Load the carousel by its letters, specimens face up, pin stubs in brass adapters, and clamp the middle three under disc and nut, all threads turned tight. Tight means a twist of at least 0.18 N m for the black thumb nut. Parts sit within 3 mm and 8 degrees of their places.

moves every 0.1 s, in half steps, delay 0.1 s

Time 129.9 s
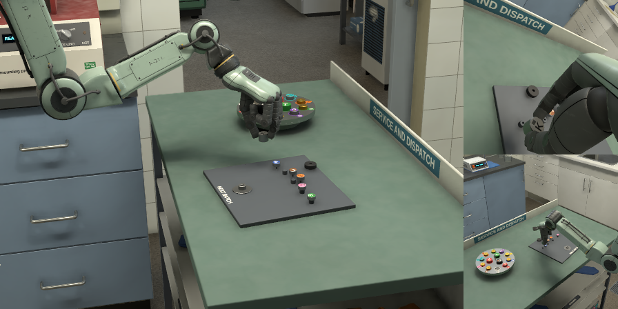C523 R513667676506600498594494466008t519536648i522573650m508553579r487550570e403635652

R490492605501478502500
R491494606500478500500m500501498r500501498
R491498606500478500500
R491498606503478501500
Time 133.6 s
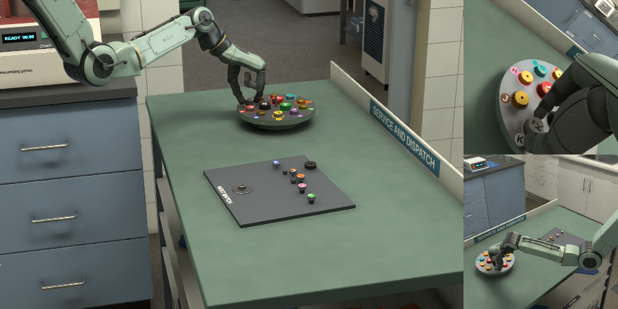C523 R506675749506600501599494514013t520533649i521576651m508554576r487551567e414626678

Ri499506500m500497505r500498507
Rt500499500m500499509r500497508
R500496500t500501500m500501506r500499507
R501478497m500500504r500500505
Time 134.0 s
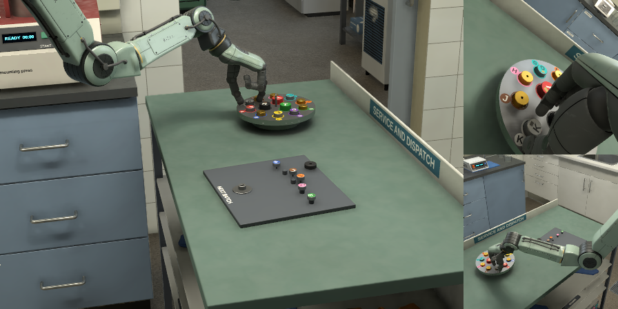C523 R506674749506600501599494514018t520530649i521582651m508552584r487548576e414626678

R501462490m500500503
R506462458m500500503r500500502
R512472423m500500503
R516482404m500500503
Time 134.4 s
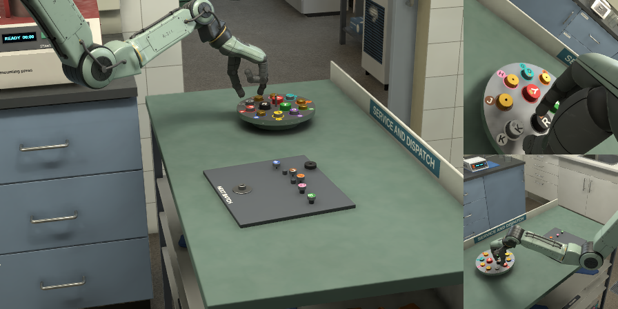C523 R508667740506600501599494514017t520531649i521582651m508552588r487549579e413628673

R518490400
R516496401m500501501
R516498404
R516498404
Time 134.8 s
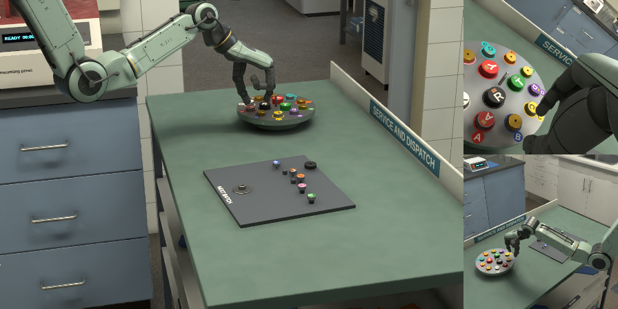C523 R511665720506600501599494514017t520531649i521582651m508552590r487549580e410631665

R516498401
R516500401
R516502401
R516504401
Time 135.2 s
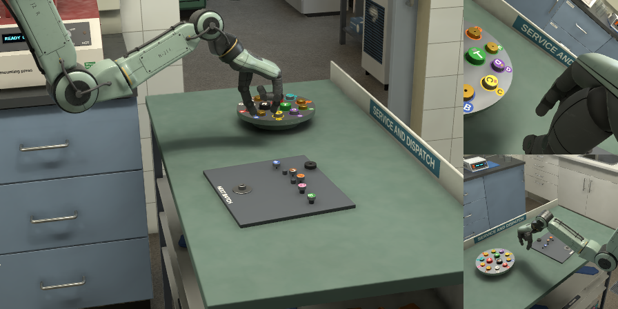C523 R515665696505600501599494515018t520531649i521582651m508553590r487549580e407634654

R515508402
R515512402498500501500
R515516402
R515528409
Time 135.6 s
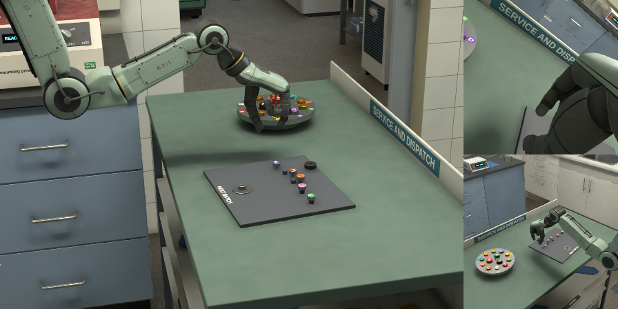C523 R518668674505600501599495515018t520531649i521582651m508553590r487549580e405635648

R513540422
R508544450
R503542479
R501528494
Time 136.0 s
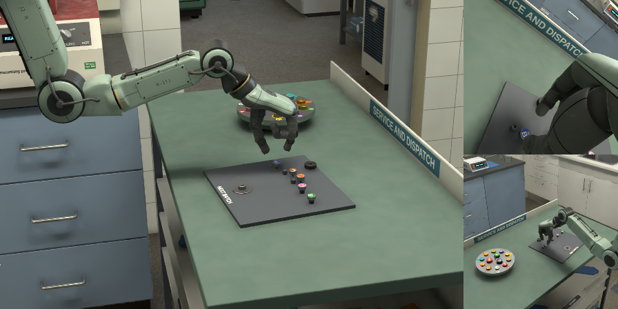C523 R520676662505600501599495515018t520531649i521582651m508553590r487549580e404635645

hold
hold
hold
R498510501t500502500i500496499
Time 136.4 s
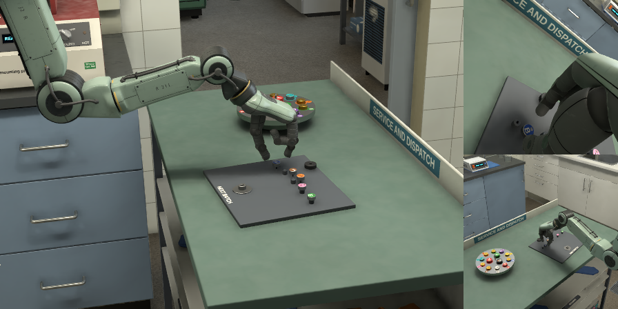C523 R521678662505600501599495515018t520531649i521582651m508553590r487549580e404635645

R498522501t500501500i500497499
R500524500t500504499i500494499m500500499r500500499
R500518500t500501500i500499500m499500500r500500501
R500512500i500501500m500500501r500500501
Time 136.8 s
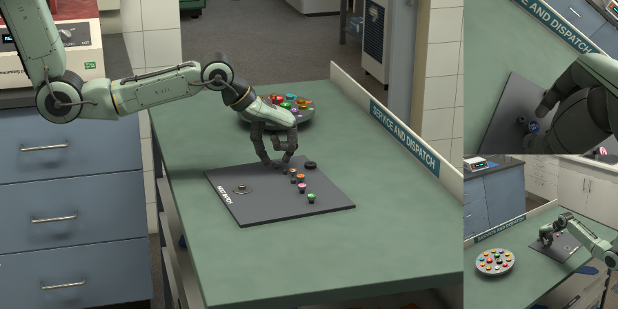C523 R520683662505600501599495515012t520533648i521577650m508552589r487549579e403635645

R500508500t500504499i500497499m500500499r500500499
Rt499500500i499500500m501500500r500500499
R500502500t500501500
Rt500504499i500497499m500500499r500500499
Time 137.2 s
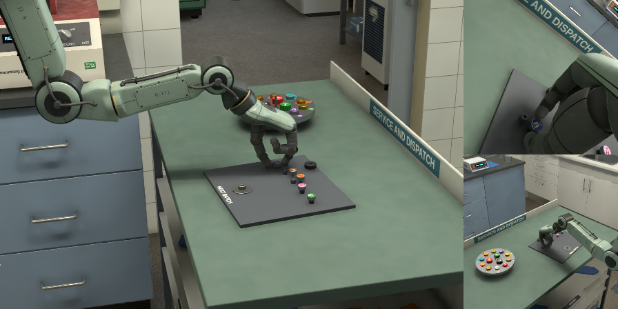C523 R520684662505600501599495515011t520535648i521577650m508552589r487549579e403635645

Rt501510498i502491498m500500496r500500496
Rt500500501i500500501m499500501r500500501
Rt499496501i499505501
Rt499500500i499500500m500500502r500500502
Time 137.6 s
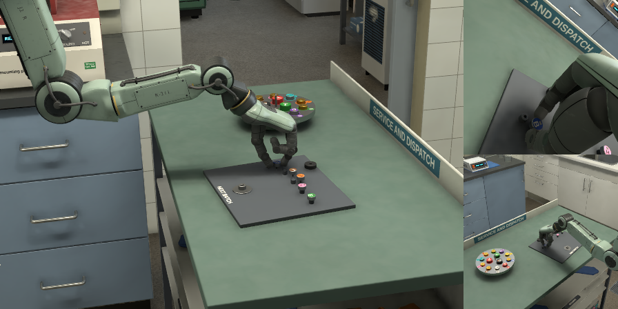C523 R520684662505600501599495515009t520537648i521576650m508552589r487548579e403635645

Rt501509498i501491498m500500496r500500497
Rt501513497i502487497
Rt500497501i500503501m500500502r500500501
Rt500501500i500499500m500500503r500500502
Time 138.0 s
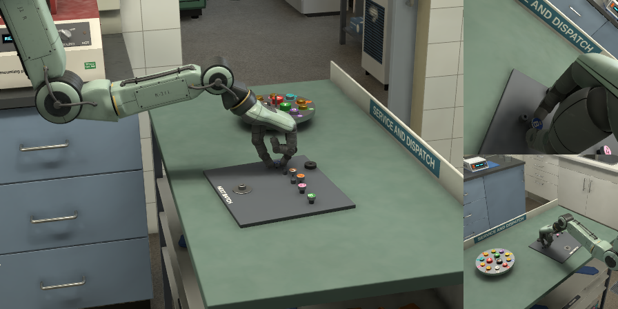C523 R520684662505600501599495515004t520540648i521573649m508552586r487548577e403635645

Rt501506498i501494498m500500499r500501499
R500496500t501511497i501490497m500500496r500500496
R499478503
R500458507i501491497m500500496r500500497
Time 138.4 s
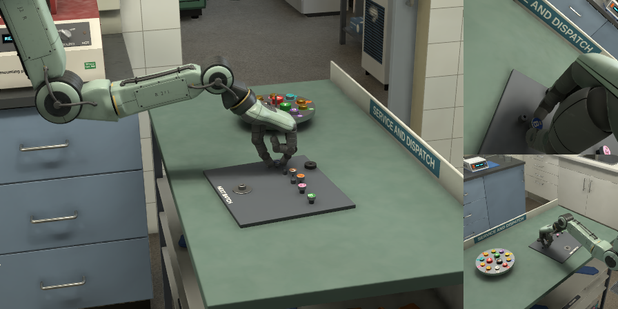C523 R520682662505600501599495515003t520541648i521573649m508552585r487549575e403635645

R497442528m500500496r500500497
R495436554m500500496r500501497
R493450576500496500500m500500496r500501497
R491468592500490500500
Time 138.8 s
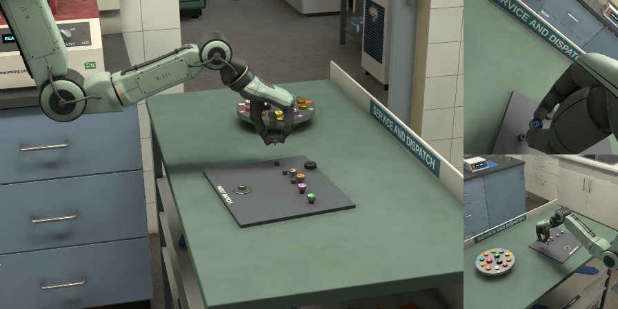C523 R519669673505600501599494516003t520540648i521573649m508553580r487550571e405635648

R491480599501488502500m500500497r500501497
R491488599501490502500
R491496599500490500500m500501498r500501498
R489498600502488499500
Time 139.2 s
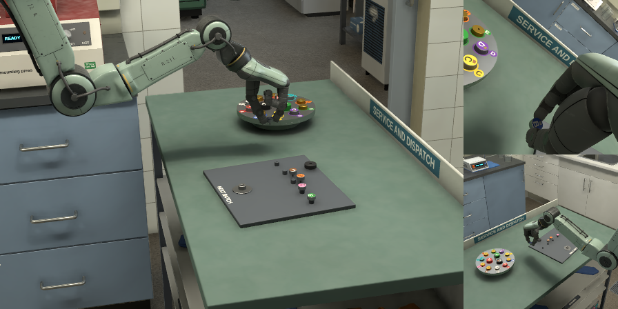C523 R517667695505600501597495524003t520540648i521573649m508553577r487551568e408634654

R488500599503488501500
R491502599501488502500
R491502599500490500500
R491504592502490499500
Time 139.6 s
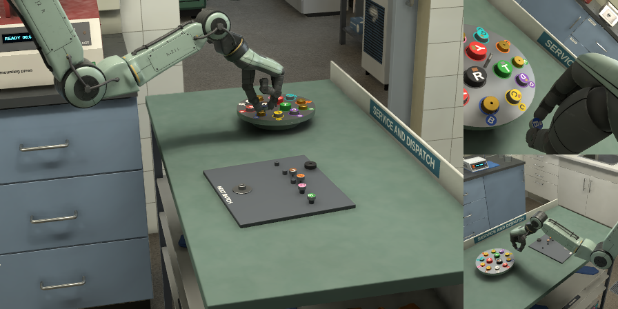C523 R515667717505600501595495532004t520540648i521573649m508554577r487551568e412631661

R491512570
R495516544
R496510519
R499502506
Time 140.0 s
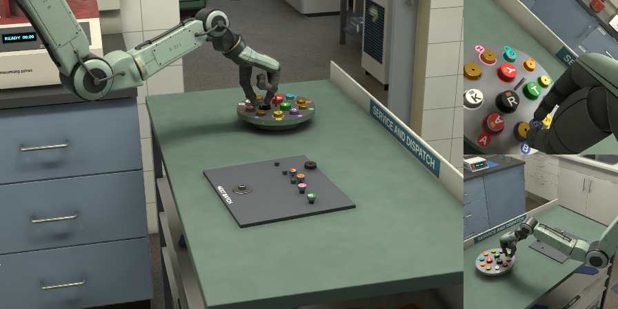C523 R513670728505600502594495534004t520540648i521573649m508554577r487551568e414630665

hold
hold
hold
R502504499
R501508497
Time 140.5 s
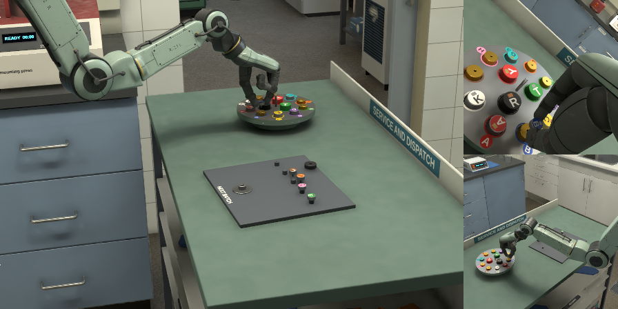C523 R513670728505600502594495534004t520540648i521573649m508554577r487551568e414630665

R501510497
R499512498
R500512500
R500512500
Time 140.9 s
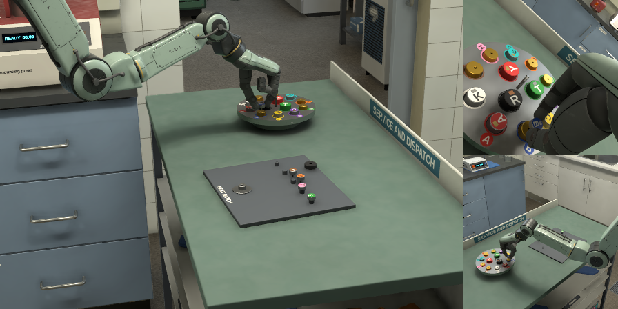C523 R513672728505600502594495534004t520540648i521573649m508554577r487551568e413630665

R500510500
R500510500
R500506500
hold
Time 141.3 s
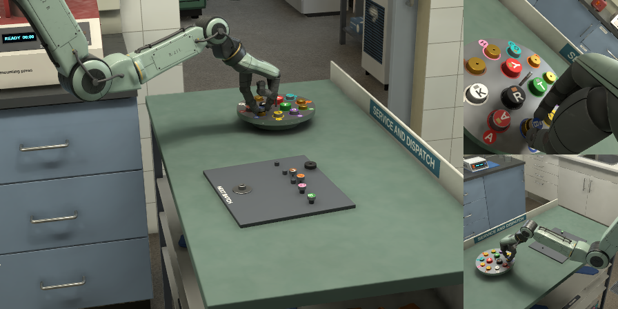C523 R513674728505600502594495534004t520540648i521572649m508554577r487551568e413630665

hold
Ri501492498m500501499r500501499
Rt500505499i501496499
Rt500499500i500499500m500499500r500499500
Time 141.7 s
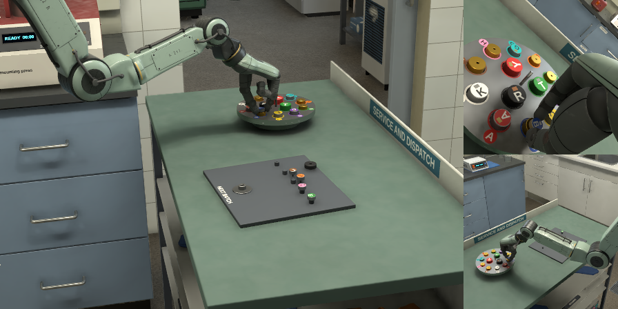C523 R513674728505600502594495534004t520540648i521573649m508554576r487552567e413630665

Ri500501500m500499501r500499501
Rt500499500
Ri500501500
Rt500498500i500501500
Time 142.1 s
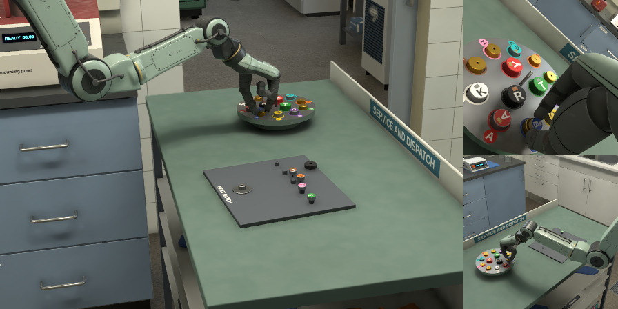C523 R513674728505600502594495534006t520539648i521574649m508553577r487551568e413630665

Ri499502500
Rt500497500
Rt500497500m500499503r500499504
R500498500t500497500i500502500m500499506r500499506
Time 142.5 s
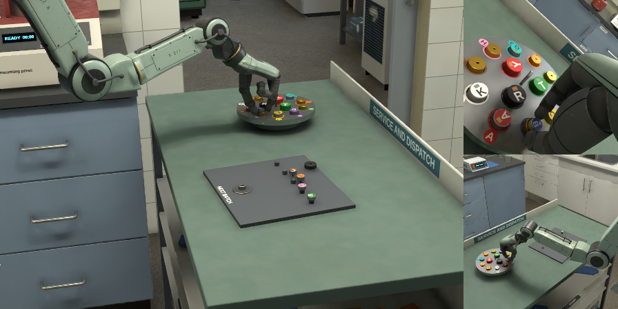C523 R513674728505600502594495534010t519536648i521576649m508553577r487551568e413630665

R500484500i500502501m500500505r500498508
R500464500t500498501i500502501m500498505r500499506
R505460475m500500507r500499505
R515474435
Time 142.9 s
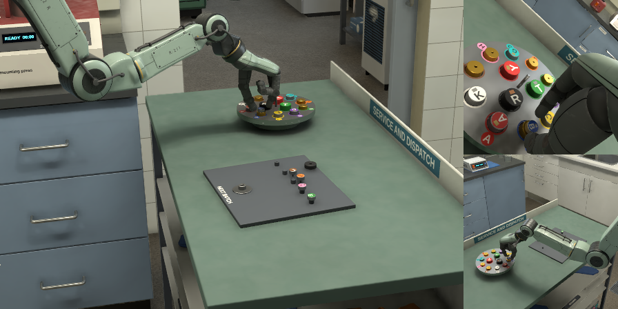C523 R514669727505600502594494534013t519533648i521579650m508551584r487549577e413630664

R519488409r500500502
R520494399500502500500m499501502
R521496398500504500500
R521498400498506501500
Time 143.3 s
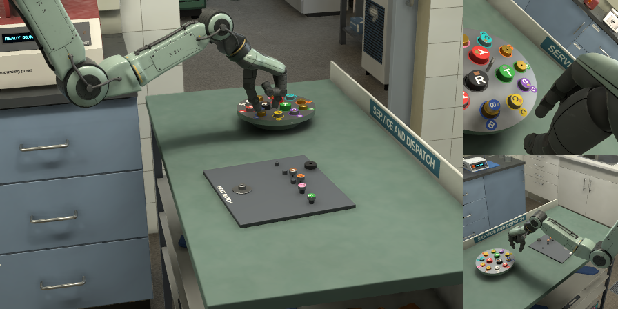C523 R518666707505600502594494533014t519533649i521579650m508552589r487549579e412632656

R521498400i499500500
R521500398498504501500
R521500398500506500500
R522500399
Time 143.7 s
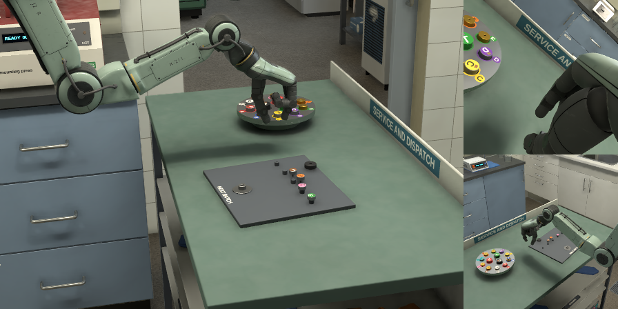C523 R523666685505600502595495530014t519533649i520579651m508553589r487549580e412633650

R521500400497504499500
R521500400497506499500
R521502400500506500500
R521502400500504500500
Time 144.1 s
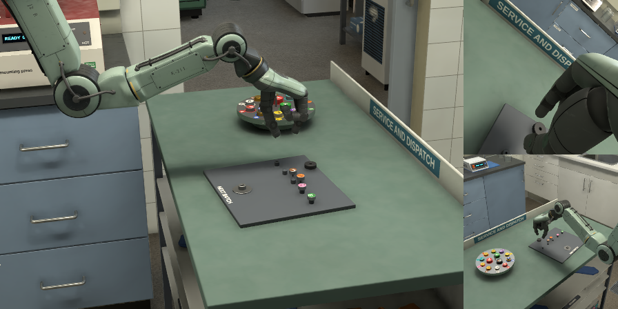C523 R527666662505600502596495527014t519533649i520579651m508553589r487549580e414632644

R521502398498504501500
R522502399497506499500
R521506400
R521510400500504500500
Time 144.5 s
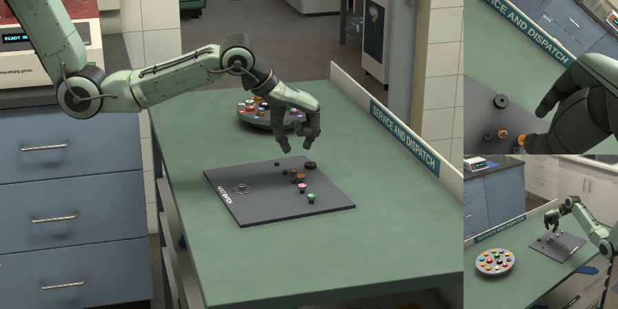C523 R532667640505600501597495523014t519533649i520579651m508553589r487549580e419630637

R520518403500506500500
R520526406
R513536432497504499500
R505544468
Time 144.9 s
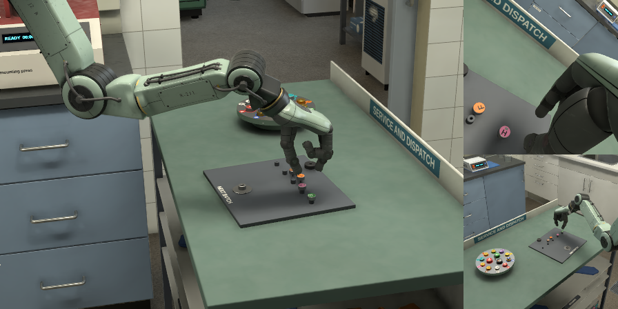C523 R537672618505600501598495521014t519533649i520580651m508553589r487549580e424628630

R500536493
R499516503
R499502503500500500500
hold
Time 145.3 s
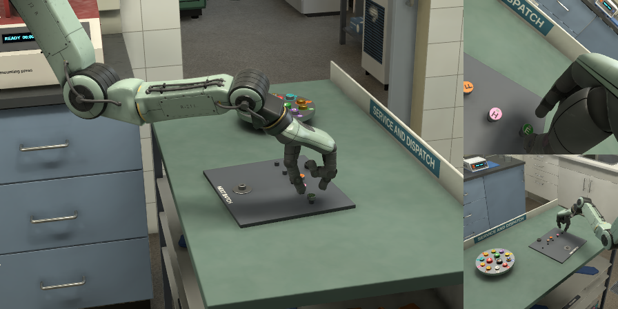C523 R537678616505600501598495520014t519533649i520580651m508553589r487549580e424628630

hold
R500506500
R500516500
R500522500
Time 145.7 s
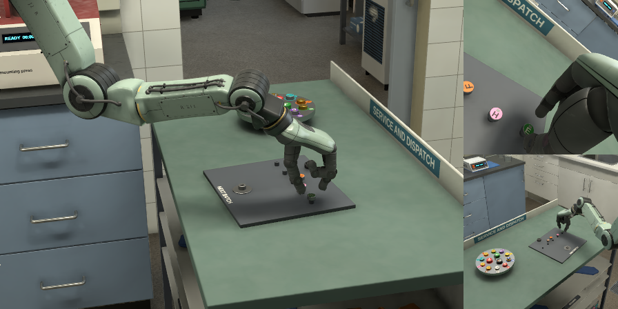C523 R537679616505600501598495520014t519533649i520580651m508553589r487549580e424628630

R500520500
R500516500
R500510500
hold
